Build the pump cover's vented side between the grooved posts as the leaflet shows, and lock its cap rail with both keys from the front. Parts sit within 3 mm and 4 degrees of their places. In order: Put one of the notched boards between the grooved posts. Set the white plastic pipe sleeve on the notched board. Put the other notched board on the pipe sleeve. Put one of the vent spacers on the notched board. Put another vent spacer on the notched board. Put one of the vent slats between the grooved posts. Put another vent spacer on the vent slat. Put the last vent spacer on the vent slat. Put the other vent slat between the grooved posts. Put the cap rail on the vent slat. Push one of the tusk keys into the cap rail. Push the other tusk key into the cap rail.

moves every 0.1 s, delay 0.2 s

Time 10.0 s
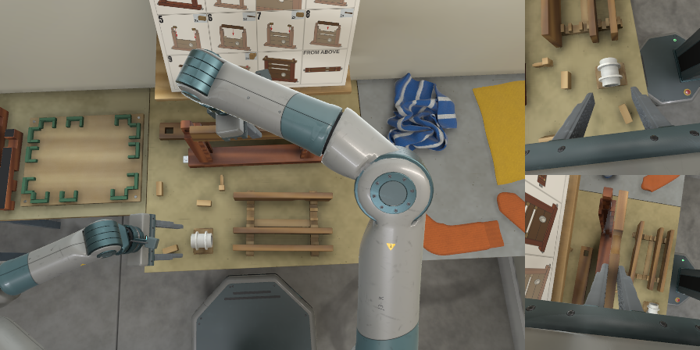C577 R497694321531595502504500400017e548625274 L440759260542591501503500400071e337703219

R500506522
R500509521
R501512514
R501515507
R502514502
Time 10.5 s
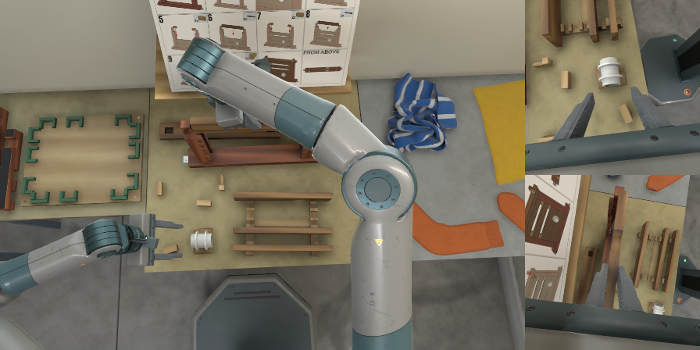C577 R497696328531595501504500400017e544629275 L440759260542591501503500400071e337703219

R503513500
R503512499
R502513499500501499500
R500517499500500498500
R499521498501500496500
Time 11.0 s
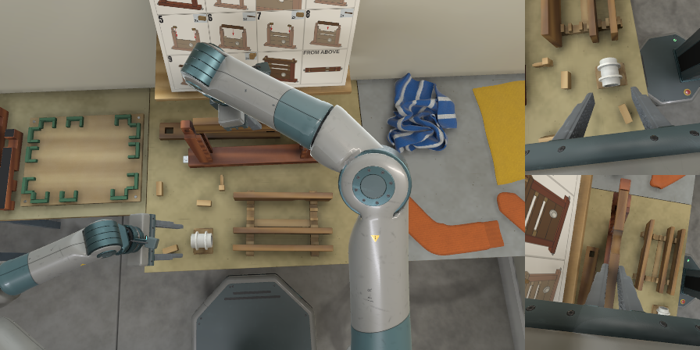C577 R497702330531595501504500400017e544632277 L440759260542591501503500400071e337703219

R500529498502500497500
R500535498503500498500
R501540499505500500500
R501542499506500501500
R502544499
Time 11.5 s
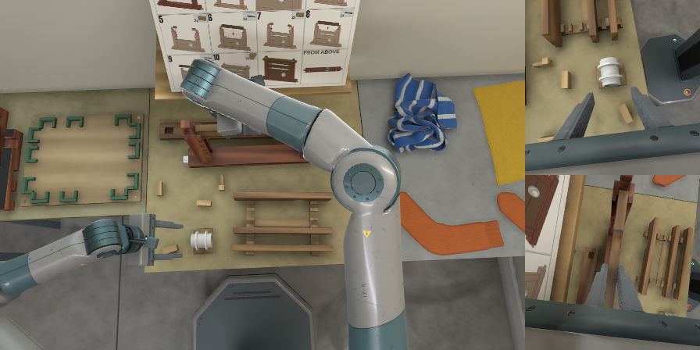C577 R497713330535594503504502400017e543637278 L440759260542591501503500400071e337703219

R501547499
R501550499
R501549499501500500500
R501549499500500500500
R501548499499500500500
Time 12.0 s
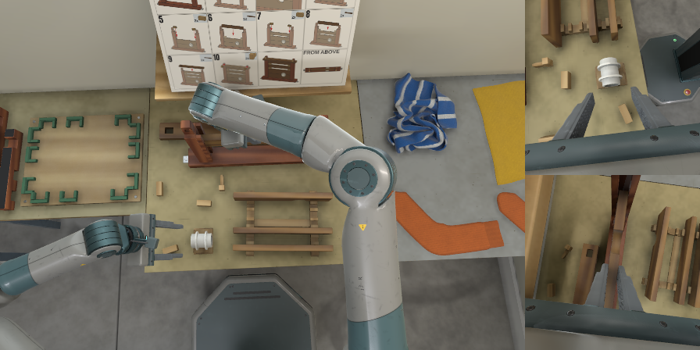C577 R497729329534594506504505400017e544645281 L440759260542591501503500400071e337703219

R501546499497500500500
R501543499496500500500
R500538499
R501533499498500500500
R501525499
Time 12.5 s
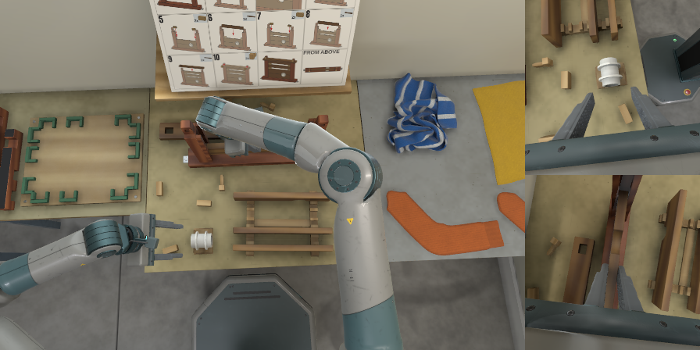C577 R497749330534594503504502400017e542657284 L440759260542591501503500400071e337703219

R501517499
R501509499
R501504498500500500517
hold
hold
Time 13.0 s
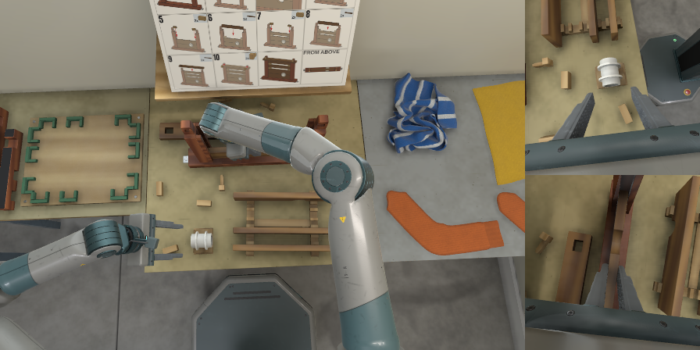C577 R497760330534594502504500400017e540665284 L440759260542591501503500400071e337703219

R501500499
hold
hold
R498490498 L504506500
R496481497 L507512500
R494472495501499500500 L510518500
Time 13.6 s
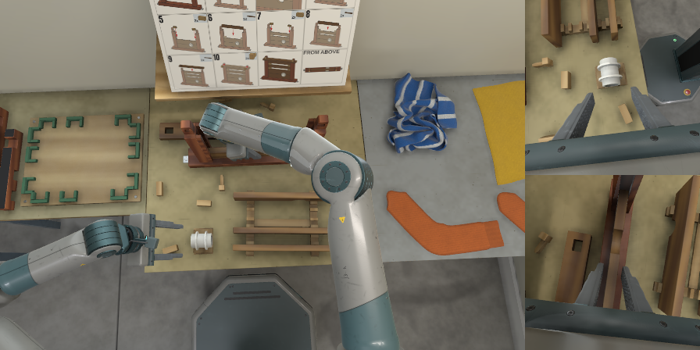C577 R497760330535594501504500400034e540665284 L440759260542591501503500400071e337703219

R496468491502497500500 L511520500
R505463486504493500500e513464496 L511521500
R517459481506490499500e528457494 L511520500
R533455477507488499500e543450491 L511518500
R546453473507488499503e555450487 L510516499
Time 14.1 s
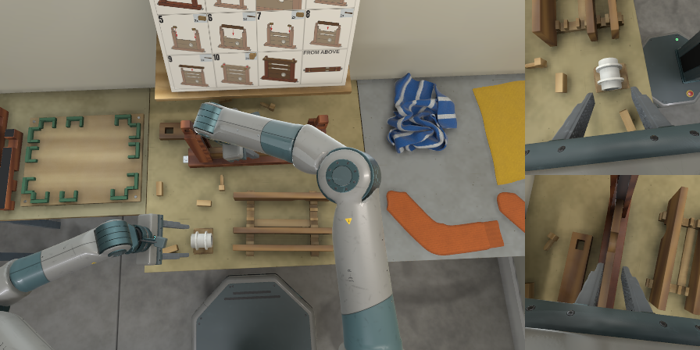C577 R495749327535594506508503400034e541657284 L443767261542591501503500400071e340708221

R555453473507489499500e562452483 L507511499
R560454473506490499500 L504505499500499500460
R562455475506491499500 L502501499500499500460
R564457475505492500505 L500498499500500500460
R564458475505493501500 L500490500500500500460
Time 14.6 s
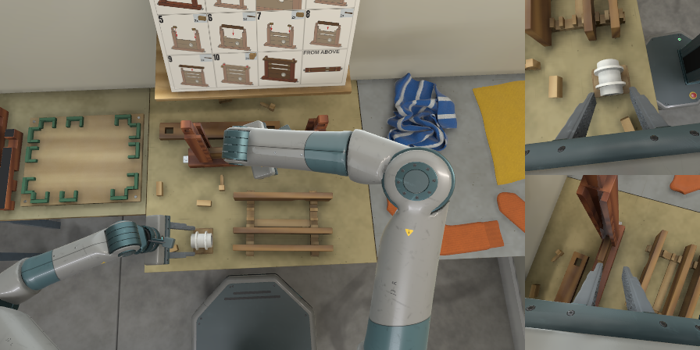C577 R514731317534592522525514404037e563636278 L446772261543590501503500400050e342712222

R563459476506495504500 L502480501499499500500
R558462477507498508500e580485454 L508472505496494499500
R552466479508501513500e582494449 L515468512493488499500
R547469480508505519500e585506444 L527468524492482498500
R544472480507508522500e584516440 L536469536493477499500
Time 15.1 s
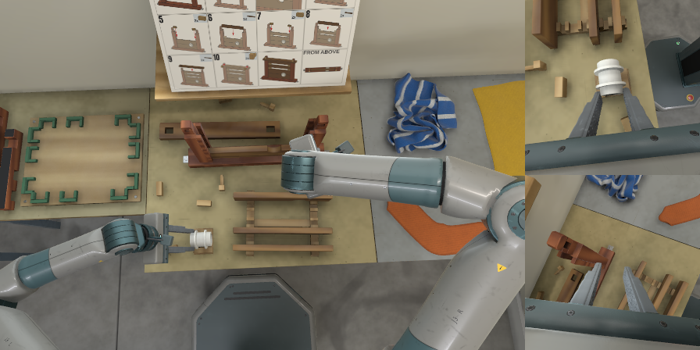C577 R539714307526591533531524408042e594625263 L447766262543590501507498400041e342710223

R537476483506509521500 L546471546495472500500
R529481486504507517500 L550473551497469501500
R517488491 L550475552500467502500
R507494495501502505500 L548477551502466502500
L545480548504467502500
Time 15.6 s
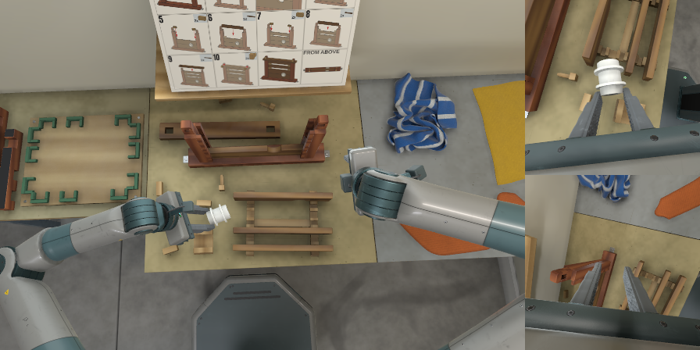C577 R553705301506592540515539409042e625630240 L461756275542590506536489407041e355711241

L543483546504467502500
L545486547505465502500
L549488549505462503500
L552490552505460503500
L554493552504459503500
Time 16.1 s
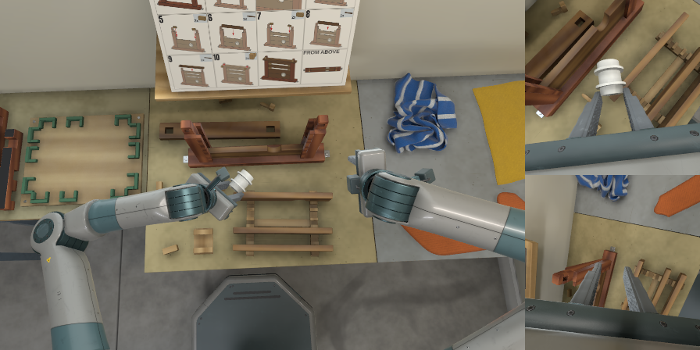C577 R555703300503591541512540409042e629631236 L482748298530591528578494438041e380712261

L552497549503461503500e589483530
L549500544503464502500e583476524
L539501535502470502500e566471518
L528502525501477501500e550474512
L515502514501486501500e529482507
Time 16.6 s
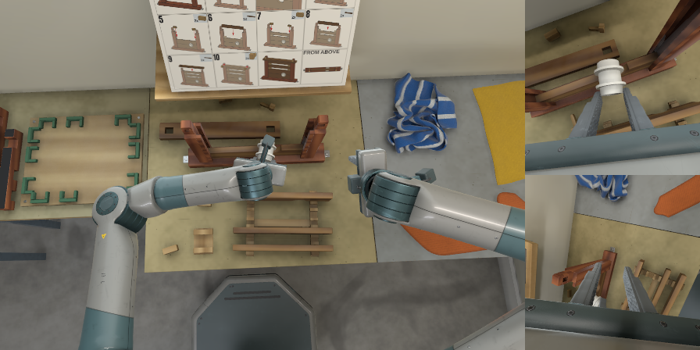C577 R555703300503591540512540409042e629631236 L504747318506591541599499487041e415708275

L506501506
hold
hold
hold
hold
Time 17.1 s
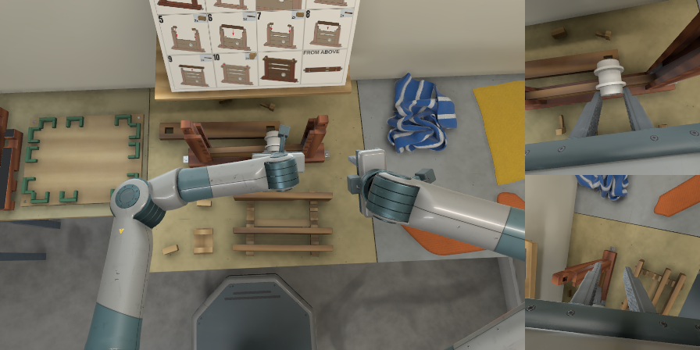C577 R555703300503591540512540409042e629631236 L509747323498591542600500503041e428701278

hold
hold
R498498499
L498499499
hold
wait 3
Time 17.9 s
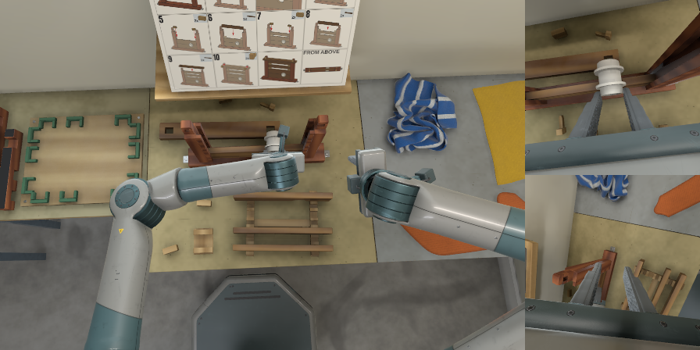C577 R555703300503591540512540409042e629631236 L509747323498591542600500503041e428701278

L500505500
L500512500
L500519500
L500520499501500500500
L500517499
L500513499
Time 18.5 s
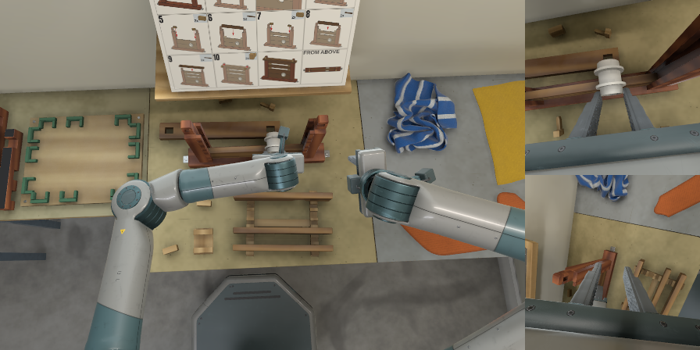C577 R555703300503591540512540409042e629631236 L509752323498591542600501503041e428702277

L499513499
L499516499
hold
L498513501498500500520
hold
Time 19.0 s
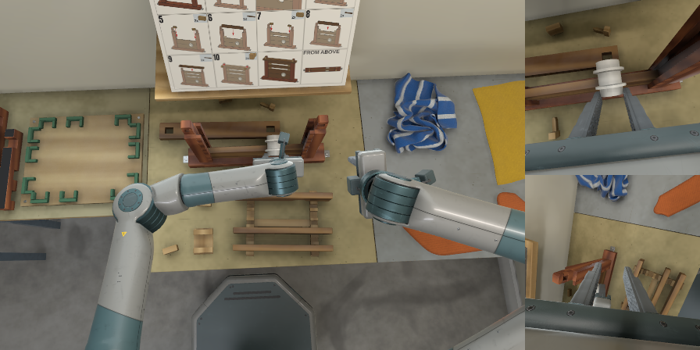C577 R555703299503591541512540409042e629631236 L510755322498590544600501503041e428705276

hold
hold
hold
hold
hold
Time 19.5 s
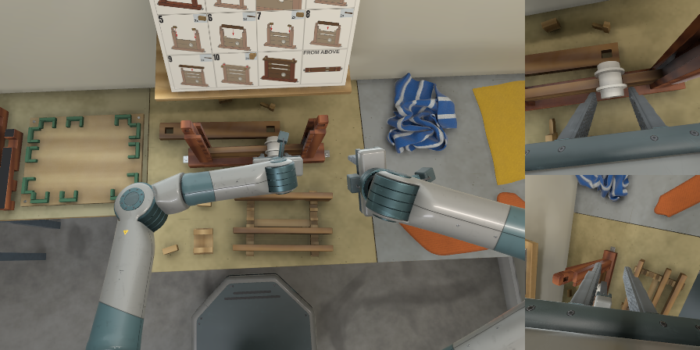C577 R555703300503591540512540409042e629631236 L509758323498590543600501503061e428707276

hold
L500488497
L500476495
L500465492500502499500
L500463490500505500500
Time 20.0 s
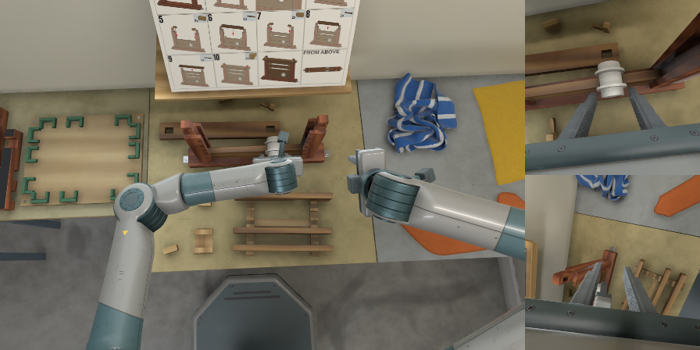C577 R555703300503591540512540409042e629631236 L509757323498590543600501503061e428706276

L501470488499514500500
L503479485499525500493
L504491482499535500500
L504499479500540499487
L504505476500543499500
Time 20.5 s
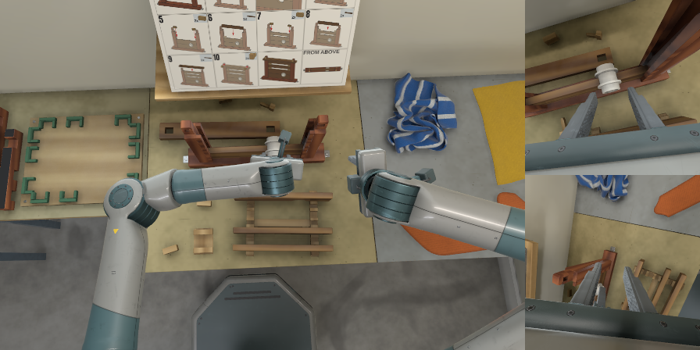C577 R555703300503591540512540409042e629631236 L510745319506591542599500486054e425700278

L503509474499544499492
L503511473499544499500
L502512473499544499500
L501512473500544499500
L500512473500544500500
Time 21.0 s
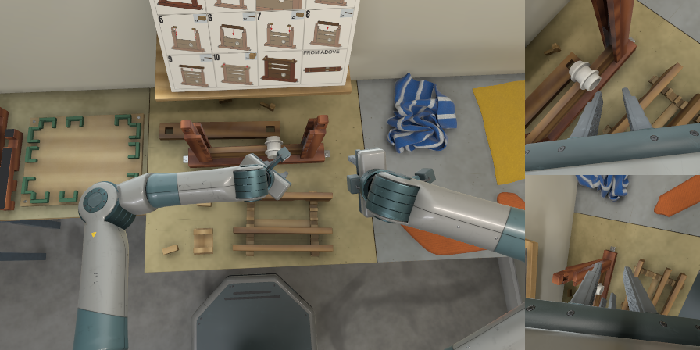C577 R555703300503591540512540409042e629631236 L512748309529591531573500432038e411700276

L500512473500544500500
L499512473500543500497
L499511476500538499500
L498508480500530499500
L498505487500519499500
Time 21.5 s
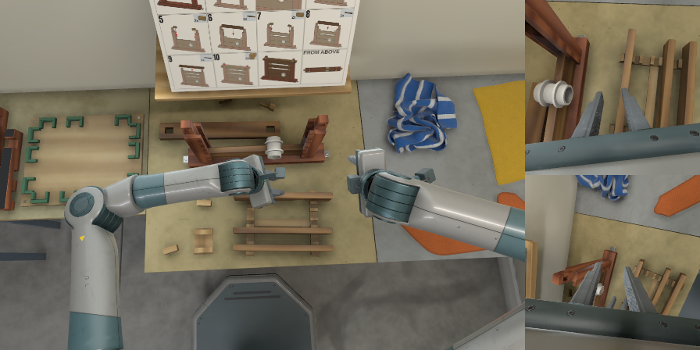C577 R555703300503591540512540409042e629631236 L512753299541591509521500402035e403702274

L498502493500510500500
hold
hold
hold
hold
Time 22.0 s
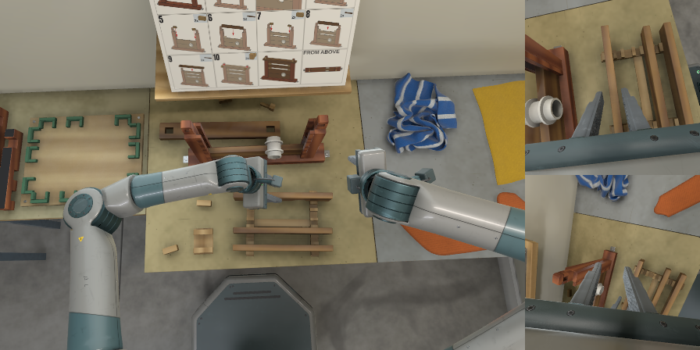C577 R555703300503591540512540409042e629631236 L512755295542591499499500400035e402703273

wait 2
L503506498
L507513498
L510519498
L510521499
L509521499
L508518499
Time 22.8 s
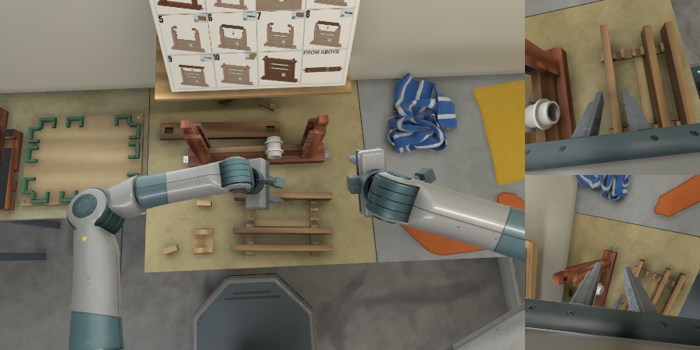C577 R555703300503591540512540409042e629631236 L514758294542591499499500400035e404705273

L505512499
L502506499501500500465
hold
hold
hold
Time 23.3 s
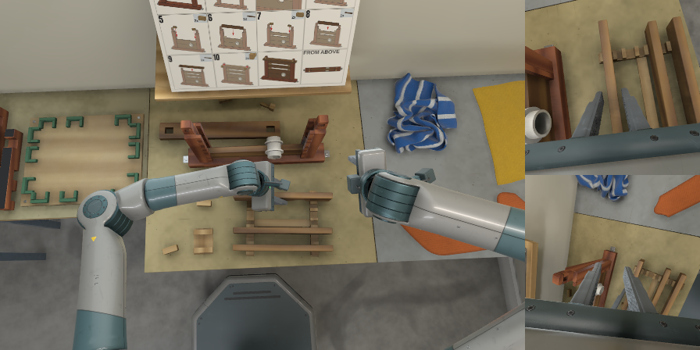C577 R555703300503591540512540409042e629631236 L517765295542591499499500400030e407709272

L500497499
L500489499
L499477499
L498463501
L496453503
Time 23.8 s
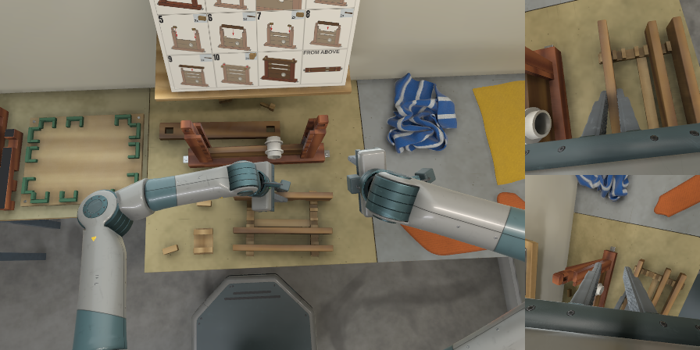C577 R555703300503591540512540409042e629631236 L517764294542591500499500400018e407709272

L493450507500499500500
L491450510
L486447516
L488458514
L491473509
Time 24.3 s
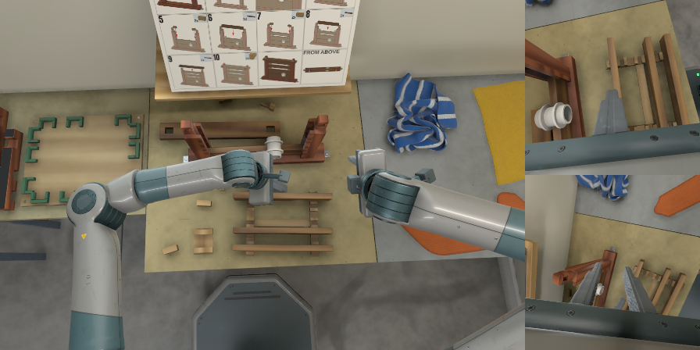C577 R555703300503591541512540409042e629631236 L515746297542591500499500400000e406699275

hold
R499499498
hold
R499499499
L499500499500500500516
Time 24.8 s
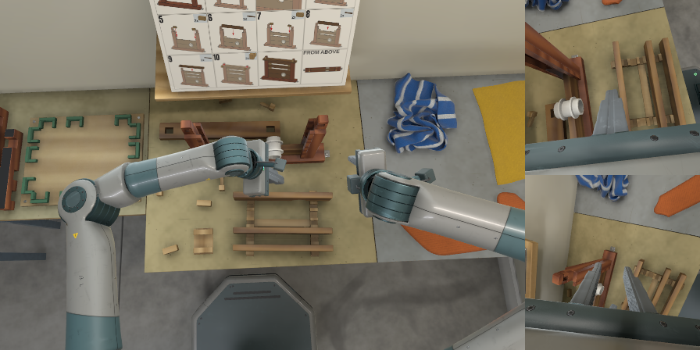C577 R555703300503591540512540409042e629631236 L513738300542591500499500400000e404693276

L499507496
L499518493500500500529
L498531488
L498540485
L498540485500501499500
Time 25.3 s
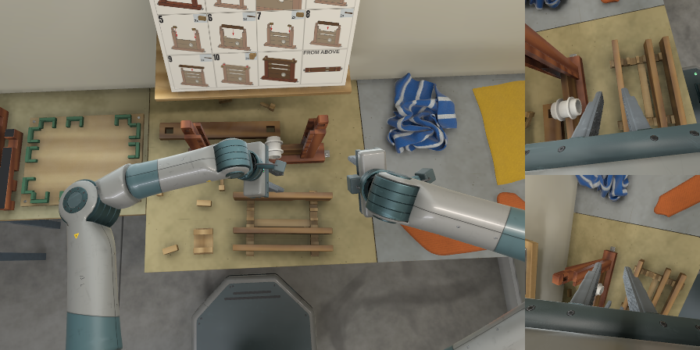C577 R555703300503591540512540409042e629631236 L513741299542591500499500400036e404694276

L498534487
L498522492
L498511495
hold
L499500498
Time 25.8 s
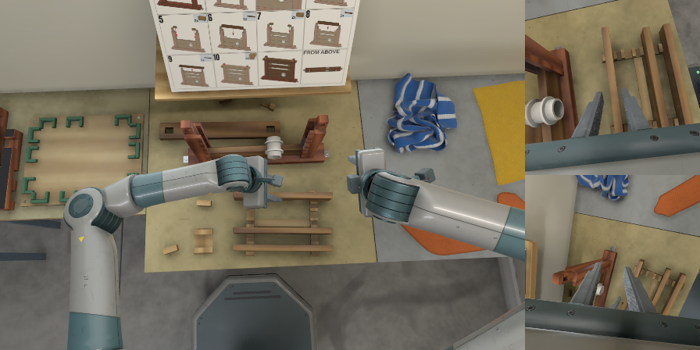C577 R555703300503591540512540409042e629631236 L512755295543590499499500400036e402703273

hold
hold
L503506499
L506513499
L509520499501500500500
L510521499
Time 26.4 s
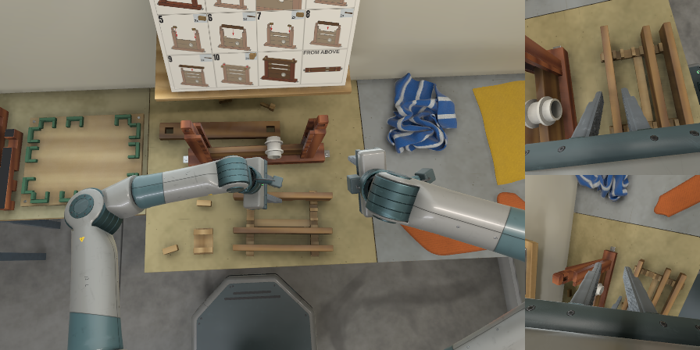C577 R555703300503591540512540409042e629631236 L512756295543590499499500400036e402704273

L509520499
L508518499
L505512499
L502506499
hold
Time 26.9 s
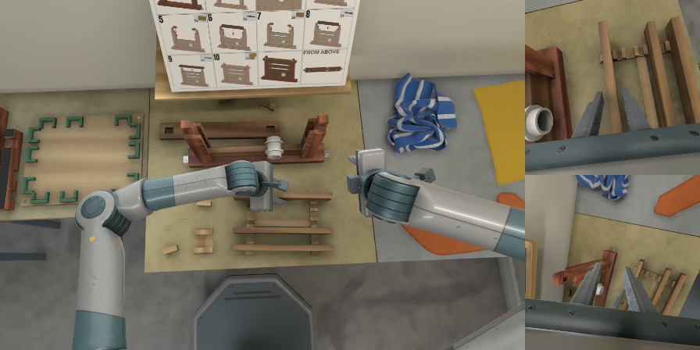C577 R555703300503591540512540409042e629631236 L516765294542591500498501400036e406709272

hold
hold
L499499499500500500464
hold
hold
hold
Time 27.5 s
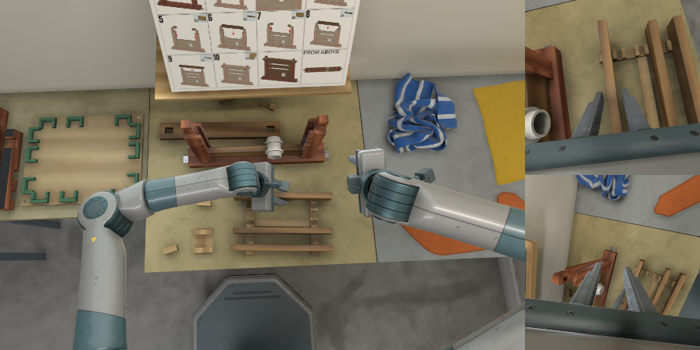C577 R555703300503591540512540409042e629631236 L517766294543591500499501400034e406710272

L500494500
L500484500
L499473500
L498464500
L496459502
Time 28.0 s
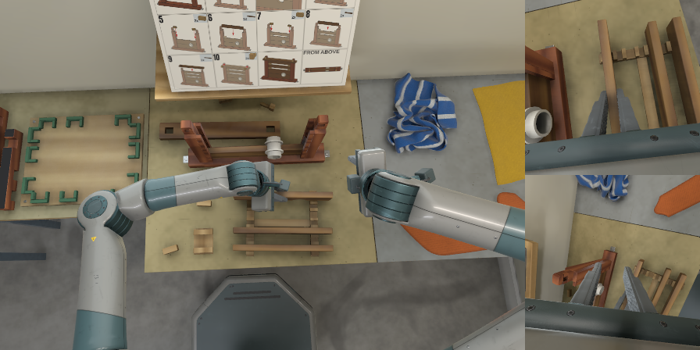C577 R555703300503591540512540409042e629631236 L517764295542591500499501400018e406709272

L494455505500500500500
L490449511
L486443516
L482437522
L480434525500500500500
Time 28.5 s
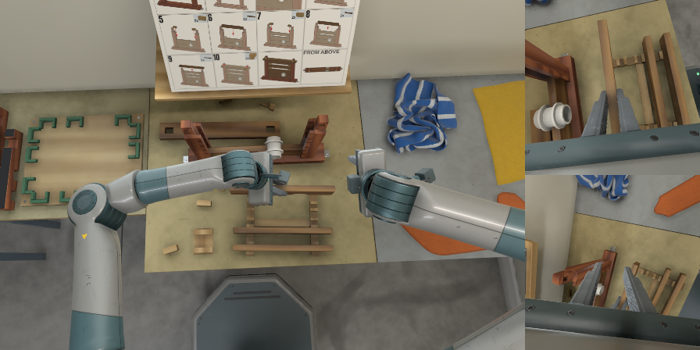C577 R555703300503591540512540409042e629631236 L515747297542591500499501400018e406700275

L478433527
L478433527500499501500
L478435527
L479437527500498501500
L479441527500498501500
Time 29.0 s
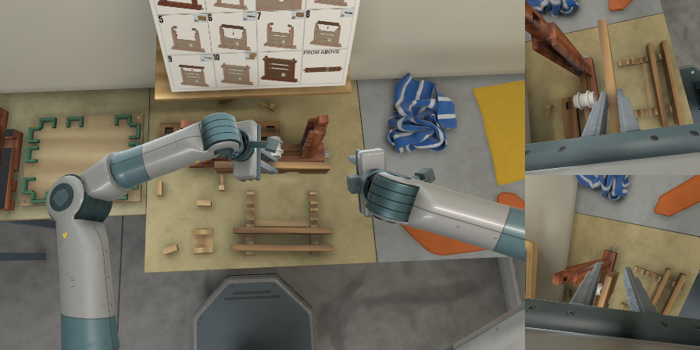C577 R555703300503591540512540409042e629631236 L507721308542591500499500400018e403684277

L479444526500497502500
L482451523500497502500
L485460518501497502500
L490473512
L494485506
